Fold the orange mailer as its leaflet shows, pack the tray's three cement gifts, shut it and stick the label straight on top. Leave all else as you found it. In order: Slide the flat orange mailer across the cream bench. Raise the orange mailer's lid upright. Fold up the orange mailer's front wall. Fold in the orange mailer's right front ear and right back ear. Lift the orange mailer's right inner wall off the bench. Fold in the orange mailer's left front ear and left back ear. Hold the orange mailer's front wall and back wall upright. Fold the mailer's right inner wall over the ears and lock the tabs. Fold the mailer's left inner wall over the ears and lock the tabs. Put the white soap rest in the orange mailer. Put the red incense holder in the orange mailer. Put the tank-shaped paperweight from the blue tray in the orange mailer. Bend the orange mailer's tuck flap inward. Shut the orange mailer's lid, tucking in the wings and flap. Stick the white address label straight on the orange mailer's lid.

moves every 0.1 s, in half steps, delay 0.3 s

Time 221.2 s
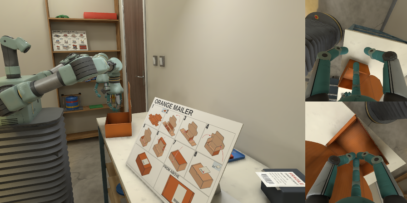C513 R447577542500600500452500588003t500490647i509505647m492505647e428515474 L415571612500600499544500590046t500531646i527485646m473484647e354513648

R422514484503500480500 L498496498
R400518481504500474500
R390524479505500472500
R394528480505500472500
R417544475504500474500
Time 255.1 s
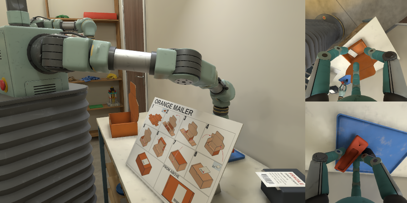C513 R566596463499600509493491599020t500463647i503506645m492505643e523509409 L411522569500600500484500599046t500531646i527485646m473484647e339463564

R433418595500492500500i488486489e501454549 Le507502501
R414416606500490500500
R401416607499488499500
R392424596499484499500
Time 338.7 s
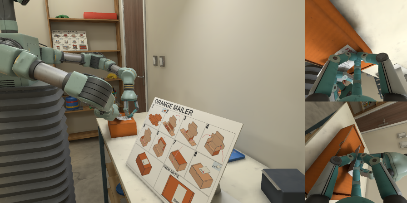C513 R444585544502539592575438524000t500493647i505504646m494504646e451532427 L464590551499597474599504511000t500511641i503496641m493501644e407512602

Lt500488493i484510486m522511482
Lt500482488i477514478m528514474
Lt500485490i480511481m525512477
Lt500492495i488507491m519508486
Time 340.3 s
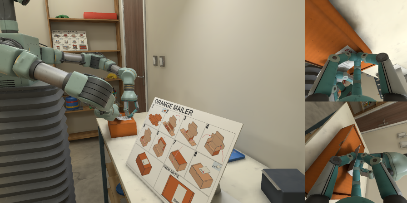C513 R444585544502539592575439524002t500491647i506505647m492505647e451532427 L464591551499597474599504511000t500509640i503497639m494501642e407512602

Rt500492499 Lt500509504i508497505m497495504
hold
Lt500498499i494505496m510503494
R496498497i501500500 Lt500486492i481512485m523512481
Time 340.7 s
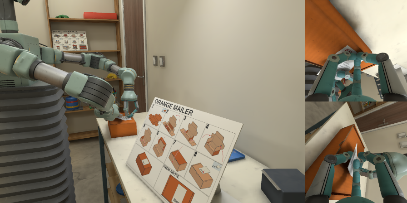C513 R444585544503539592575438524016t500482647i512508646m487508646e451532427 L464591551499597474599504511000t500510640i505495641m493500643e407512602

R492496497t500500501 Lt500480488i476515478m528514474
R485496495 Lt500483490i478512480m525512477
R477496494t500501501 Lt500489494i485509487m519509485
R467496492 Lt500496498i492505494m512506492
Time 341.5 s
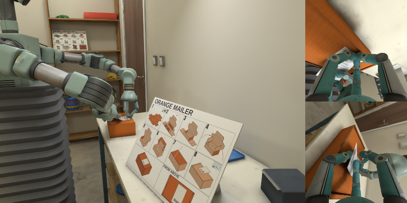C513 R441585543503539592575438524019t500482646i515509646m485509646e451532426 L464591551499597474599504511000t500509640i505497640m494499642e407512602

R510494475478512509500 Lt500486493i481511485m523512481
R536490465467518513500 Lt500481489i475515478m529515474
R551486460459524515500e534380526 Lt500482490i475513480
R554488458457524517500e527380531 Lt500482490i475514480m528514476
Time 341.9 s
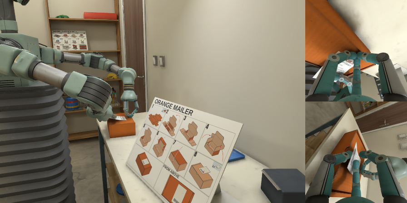C513 R437585541504541591576440524019t500482647i515509646m485509646e451532426 L464590551499597474599504511000t500510640i506498641m494499643e407512602

R551492460461522516500e519392534 Lm529515476
R544500467470518511500t500501499e512420526 Lt500482490i475514479
R534512477481512507500e504466515 Li474515478m530515474
R527522486 Lt500481489
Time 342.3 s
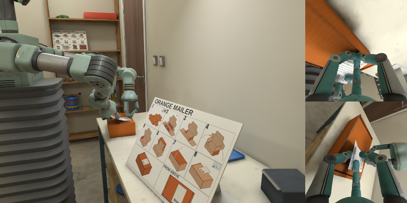C513 R445584534510561579584452526019t500482647i515509646m485509646e456515429 L464590551499597474599504511000t500508641i504498641m494499643e407512602

R522528491t500503499 Lm531515473
R519530493498502500500t500503499 Li474515477
R519530495
R514522498 Lt500480488i473515477m532515473
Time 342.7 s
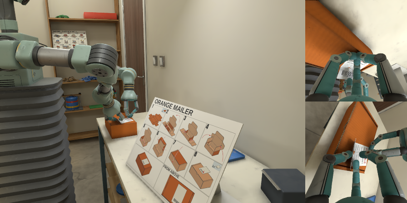C513 R450586531512569571588459525019t500482647i515509646m485509646e457506432 L464590551500597474599503511000t500508642i504498642m494500644e407512602

R508514501m497498501
hold
Rt500501501m496497501 Li473515476m532515472
Rt500500501m495497501
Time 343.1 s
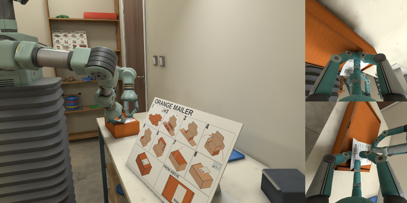C513 R452589530512570571588459525018t500483646i515509646m488511646e457508431 L464590552500597474599503511000t500508642i504498643m494500645e407511602

Rm494496501
Rt500499501 Lt500485491i479512483m526512479
Rm493495502 Lt500491495i486508489m519509486
Rm492495502 Lt500497498i493504495m511504493
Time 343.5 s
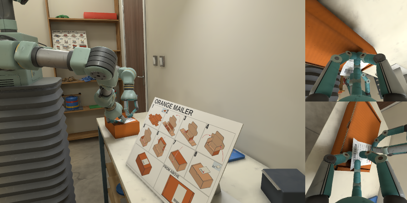C513 R452589530512570571588459525017t500484646i515509646m488511646e457508432 L464590552500597474599503511000t500508643i504498643m494500645e407511602

Rt500498502 Lt500504502i502500501m503499499
Rm491495502 Lt500505502i502499501m502498499
Rm490495503 Li502500501
Rm489494503 Lt500495497i491506493m515506490
Rt500497502 Lt500485491i480512483m526513479
Rm488494502 Lt500480487i475515476m530515472
Lt500482488
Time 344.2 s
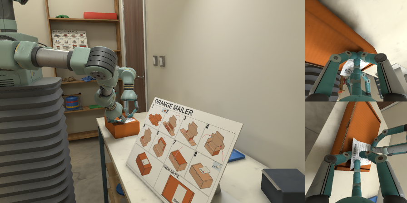C513 R453589530512569571588459525017t500484646i515509646m488510646e457508432 L464590551499597474599504511000t500510643i505498643m493498646e407511602

Rm487495502 Lt500488492i482511485m522511481
Rt500497501m486495503 Lt500494496i490508492m515507489
Lt500501500i497503498m507503496
Rm485494503 Lt500507503i505499502m499498501
Li505499502
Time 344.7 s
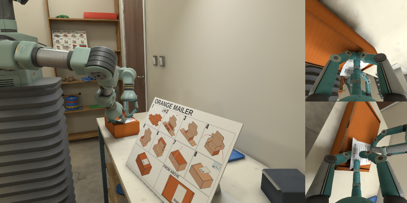C513 R453589530512569571588459525017t500483647i515509646m488509646e457508432 L464590551499597474599504511000t500508641i505498642m494499644e407512602

Rm484495503 Lt500500499i497503497m507503495
Rt500497501 Lt500490493i485510487m520511484
Rm483495503 Lt500482488i477515477m528515473
Lt500483489i479513479m525514476
Rm483495503 Lt500490494i486509488m519510485
Rm483495503 Lt500496498i493505495m511505492
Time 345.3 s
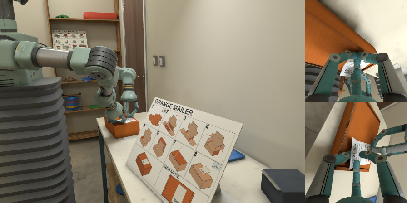C513 R453589530513569571588459525018t500482646i515509646m487509646e457508432 L464591551499597474599504511000t500510640i505499640m494500643e407512602

Rm483495503 Lt500502501i500501500m504501498
Rm482494503 Lt500508504i507497504m497496503
hold
Lt500499499i496504497m508503495
Rt500498501 Lt500487493i482510487m521511483
Rt500499502 Lt500481488i476514478m527515474
Rm482494504 Li478512480m525513477
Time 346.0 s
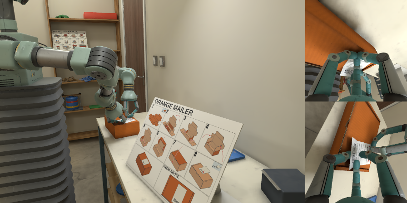C513 R453589530513569571587458525019t500482646i515509646m486509646e457508432 L463590551499597474599504511002t500512641i507498641m493498644e407512602

Rm481494504 Lt500488493i483509486m519510483
Lt500494497i490506493m512507491
Rm481493503 Lt500501500i497502498m505502497
Lt500507503i505498503m497498502
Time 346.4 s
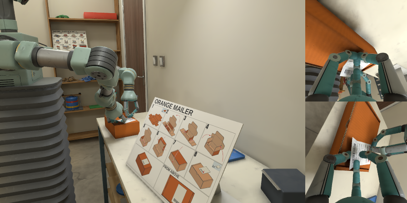C513 R453589530513569571587459525019t500482647i515509646m486509646e457508432 L464591551499597474599504511000t500509640i506500640m495500642e407512602

Lt500508504i506497504m495497503
Rt500498500 Lt500501501i498501499m504502498
Lt500490495i486508489m518510486
Lt500482488i477513478m528515474
Lt500484489i479512480m525514477
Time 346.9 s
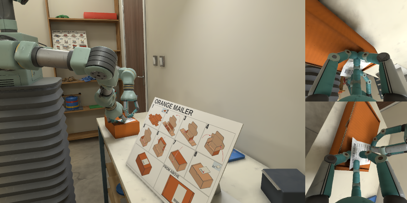C513 R453588530513569571587458525019t500482647i515509646m485509647e457508431 L463591551499597474599504511002t500512640i508500641m493498643e407512602

Rm481493502 Lt500487491i481510483m522512480
Rt500500501 Lt500493496i487506491m516508488
Lt500498499i493502497m509504495
Lt500504502i501498502m501499500
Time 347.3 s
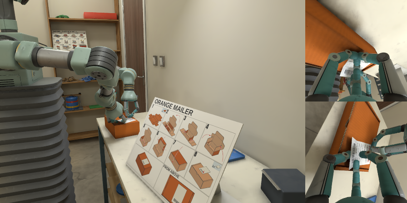C513 R453588530513569571587458525020t500482647i515509646m485509647e457508432 L464591551499597474599504511000t500510639i506502639m496500641e407512602

Lt500508504i506495505m495496504
Lt500507504i505496504
Rt500499500m481492503 Lt500497500i493502497m508504495
R498512498 L498500502t500485494i481509487m522512483
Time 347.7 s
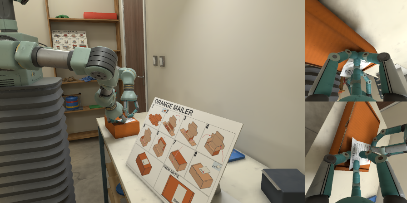C513 R453589530513569571587458525019t500482647i515509646m485509646e457508432 L463591551499597474599504511000t500512640i508501640m495500642e407512602

R496508497 L498496502t500479488i473513478m528515474
R494504497500500502500 L496486501t500480489i474512479m527514476
R490500496500498500500m482492503 L496478499i474512480
R490498496503492496500 L489472502t500481489i473512479m527514476
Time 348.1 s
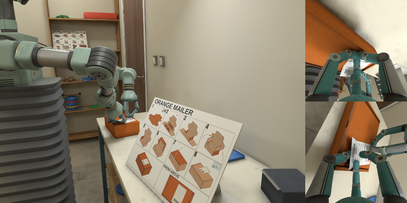C513 R453589530513569571587458525020t500482647i515509646m484509646e457508432 L464590551499597474599504511000t500510641i506501640m496500642e407512602

R490496496505484493500t500501500 L485474506500498500500t500481489m528515476
L485484506500496500500t500480489i472512478m528515475
R492500497503492496500m488493501 L489490502t500481488i473513477
Rt500501500m490493500 Lt500485491i478510483m523513480
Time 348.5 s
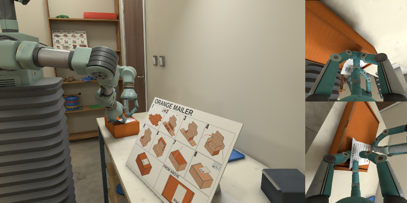C513 R453588530512569572586457527022t500481647i515509646m481508648e457508431 L463588552499597474599504511000t500509641i506500642m496499643e407510603

Rm491493499 Lt500492495i485507490m516510488
Rm493493499 Lt500498499i492503496m508505494
R498498498500500500500m494493499 Lt500504502i501499501m500501500
Rt500501499m496494499 Lt500505501i502497501m498500500
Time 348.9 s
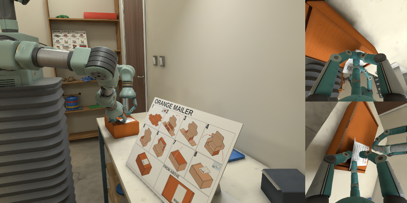C513 R453587530511567573583454530023t500482647i515509646m477506649e457508430 L462586553499597474599504513000t500508642i506500642m496499644e405509605

Rm498494499 Lt500503501m499500500
Rm500496499
Rm501496499 Lt500499501
Rm502497499 Lt500489495i487507492m513507491
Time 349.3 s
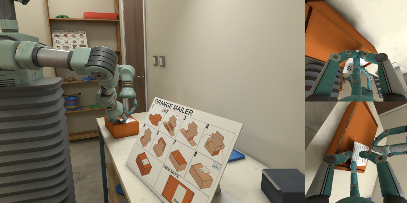C513 R453587530511567573583453530024t500482647i515509646m476505648e457508430 L462586553499597474599504513003t500513644i508499644m494499645e405509605

Rt500502499m503497498 Lt500479489i476513482m525513480
Rm504497498 Lt500477485i472515475m528515473
Rm505498498 Lt500484490i479511483m522512481
Rt500502499m505498498 Lt500491494i486507490m515508488
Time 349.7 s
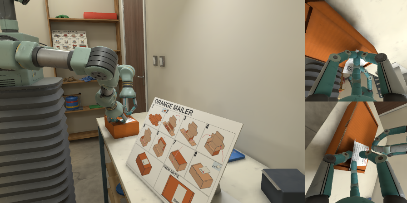C513 R453587530511567573583453530023t500482647i515509646m478505648e457508430 L462586553499597474599504513000t500510644i507499643m495500644e405509605

Rm505499499 Lt500497498i494503496m507504495
Rt500502500m504500499 Lt500504501i502498502m499499501
R494500497500498500500m503501500 L496496497i503498502m498499501
R492500497502494498500m502503500 L492494501500498500500
R494498497505486493500m500503501 L474492510500492500500t500494498i493503496m508504495
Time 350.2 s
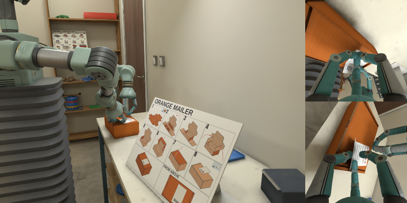C513 R453587530511567573583454530019t500482646i515509646m483505646e457508430 L462586553499597474599504513000t500510644i506500642m495500643e405509605

R498494500508478487500 L456492521500486500500t500483491i480510485m521511484
R500490502509474483500 L444492531500484500500t500477485i472515474m528515473
R500490502509472481500m499501500 L442492533500484500500t500482488i478512480m523513479
R500490502509472481500t500499500 L447494528500486500500t500489493i485508488m516509487
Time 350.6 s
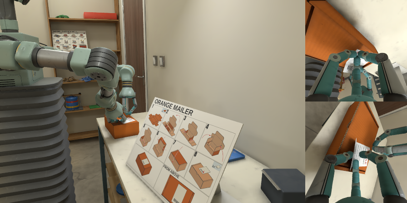C513 R452588530509566574582453532017t500484646i515509646m486507646e457509429 L461586553499597474599505514002t500512644i508499644m494499644e404508606

R500490502509472481500 L456500521500488500500t500496497i493504495m509504494
R500490500507476485500 L465510512500492500500t500502501i501499501m501500500
R500492500506480489500 L475518506t500504502i504497502m497498502
R498494498503488492500 L481522503
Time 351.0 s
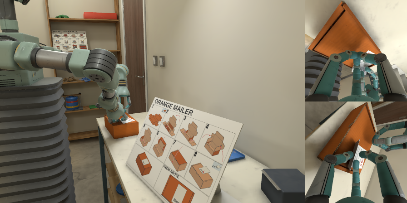C513 R453586531503562579571443542018t500484647i515509646m485508647e456510427 L452585558502597474597504523000t500510643i506500642m495500643e396508614

L486522500t500501500i500499500m500499500
R498498498 L488518500t500489494i486508491m515508490
L490512498t500479487i474514479m526514478
L494506499t500478486i473514477m527515475
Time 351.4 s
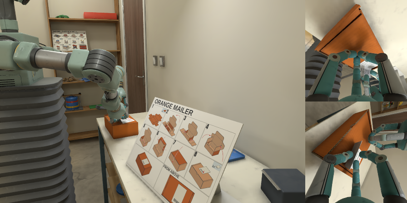C513 R453585531498559581561436548019t500483647i515509646m485509646e456510426 L447588560503597474596504527004t500513645i509498644m493499644e392509616

Lt500486491i481509485m519510483
Lt500492496i488505492m512507491
Lt500499499i496501498m504502497
Lt500505502i504497502m497498502
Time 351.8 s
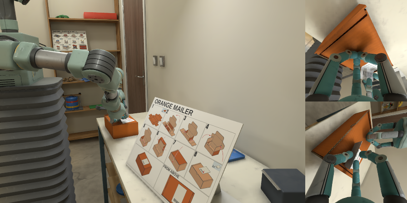C513 R453585531498559581560436548019t500483647i515509646m485509646e456510426 L446590560503597474596504526000t500510643i506501642m496500643e391511617

hold
Lt500497498i494504496m507505495
Ri499499500m501500500 Lt500486492i481510485m520512483
R496498497497502504500i496498500m504498500 L498502500t500483490i477512482m524514480
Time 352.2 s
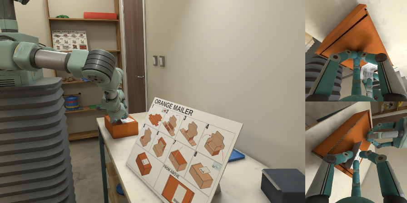C513 R453585531498559581560436548019t500483647i515509646m485509646e456510426 L446590560503597474596504526000t500511643i508499643m495499643e391511617

R495498495495504507500 L496502499t500486493i481509487m520510485
R493498495492504511500i496497500m504498500 Lt500489495i483507490m517509488
R491500494490504511500i496497500m504498500 L496504499t500490496i484506492m516508490
R491500494490504512500i496497500m504498500 L496506497t500491496i485506492m516508490
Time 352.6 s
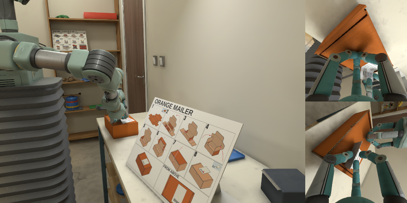C513 R453586531498559581560436548018t500483647i514508647m486508647e456510426 L446591560503597474596504526000t500509642i506501641m496500642e391511617

R491502494490504512500i495498500m504497500 L496508497t500491497i485506492m515508491
R492498497i495498500m505497500
Ri495498500m505497500 Li486505492
R496492499t500502499i498498498m502499498 Lt500492496m515508490
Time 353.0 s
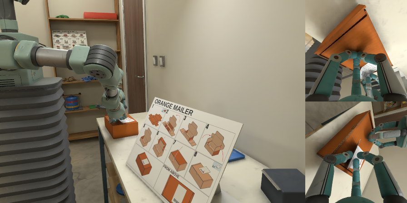C513 R451586530496563578565443549010t500483647i509505647m490506647e457506429 L446590560503597474596504526000t500509643i506500643m495499644e391511617

R496490499t500506497i492496494m508496494 L494510497
R498488500502500498500t500510496i487493491m513493491 Li486506492
R498488498503500496500t500511494i484492489m516491489 Lt500493497
R498488498503500496500t500509495i485493490
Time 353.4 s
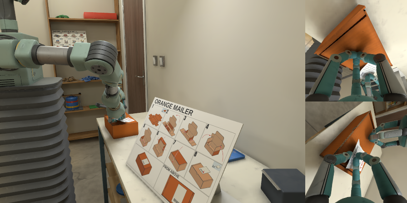C513 R451586530495565576568446550005t500483646i506503647m493504648e457503430 L446590561504597474596503526000t500508643i506499644m495498645e391511617

R496488497503500496500t500509496i485493490 Lm515508491
R497488495503500496500 Li486505493
R497488495
R497490495502500498500 Lm515508490
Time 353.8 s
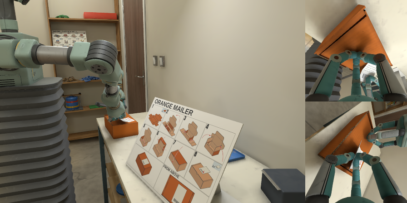C513 R451584530496564577567445549000t500488644i505501645m494503646e457503430 L446590561504597474596503526000t500508643i506499644m495498645e391511617

Ri484492490
hold
Rt500509495
Rm516492490
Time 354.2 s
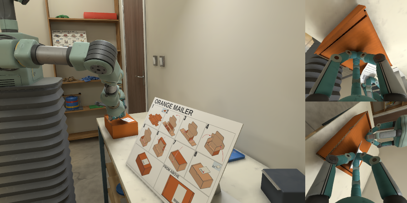C513 R451583530497563578566443549000t500489645i505501645m494503646e457503429 L446590560504597474596503526000t500508644i506499644m495498645e391511617

hold
R498496498
R498494498500500502500
R500490498497500504500
R504486501
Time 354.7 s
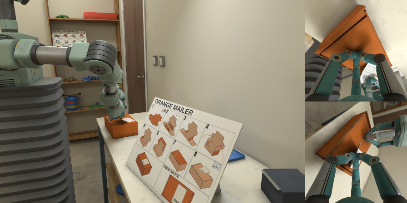C513 R451583530497563578566443548000t500489645i505501646m494502646e457503428 L446590560504597474596503526000t500508644i506499644m495498645e391511617

R506482503495500505500
R508482503495500507500
R508482503495500507500
R510482504495500507500
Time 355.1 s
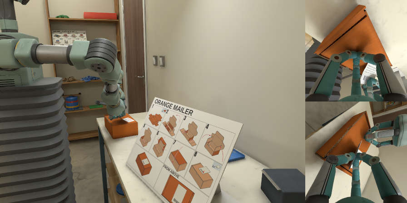C513 R452582531497563577567444549000t500489645i505501646m494502646e457502429 L446590560504597474596503526000t500508644i506499644m495498645e391511617

R509482506495500507500
R509482506
R506482503497498506500
R504482501
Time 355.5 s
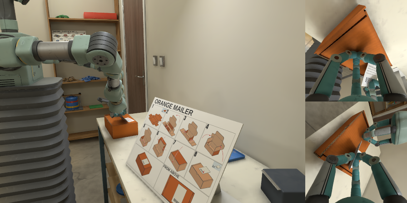C513 R453580532494566575569448550000t500489645i505501646m494502646e458496433 L446590560504597474596503526000t500508644i506499644m495498645e391511617

R502482500
R502486498
R502488500
R502490500
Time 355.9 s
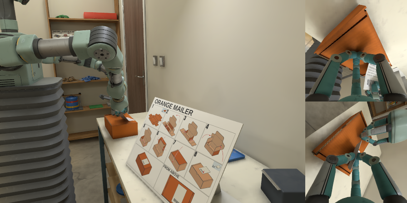C513 R454577533492567574570451552000t500489645i505501646m494502646e458492436 L446590560504597474596503526000t500508644i506499644m495498645e391511617

R500492500
hold
R498496500
hold
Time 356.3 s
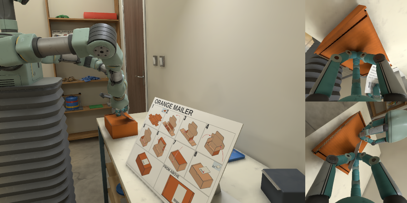C513 R455576533491567574570451552000t500489645i505501646m494502646e457490437 L446590560504597474596503526000t500508644i506499644m495498645e391511617

hold
R500492500500500498500
R500488500503500496500
R502482500505500495500
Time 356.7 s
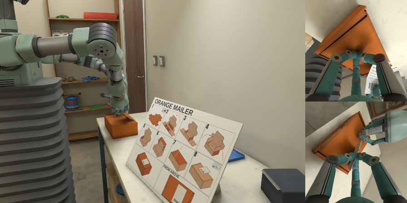C513 R455575533491567574570451552000t500489645i505501646m494502646e457489437 L446590560504597474596503526000t500508644i506499644m495498645e391511617

R502478500505502493500
R502474500506502491500
R500470500508500489500 L496510499
R496468499513500484500 L496504499
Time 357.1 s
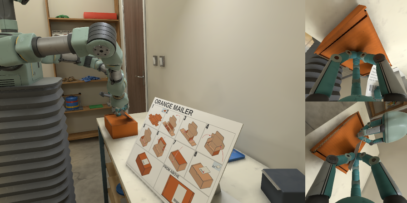C513 R455574533493566575569449551000t500489645i505501646m494502646e457489436 L446590560504597474596503526000t500508644i506499644m495498645e391511617

R492468497516500478500 L496496499
R484472497518502475500 L496484499
R478476498519506471500e498560453 L498472502
R464486506519512471500e497576471 L499462506t500494497i488504493m513506492
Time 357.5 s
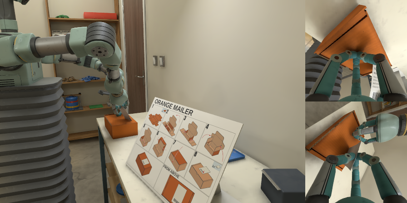C513 R455569533498562578566442548000t500489645i505501646m494502646e457489432 L446590560503597474596504526000t500508644i506499644m495498645e391511617

R455496515519518471500 L500458514t500492496i486505492m514507491
R445506523517524472500 L502460527500502500500m515508490
R445510525516526474500 L506458537
R451510524514524476500 L511458544500502500500
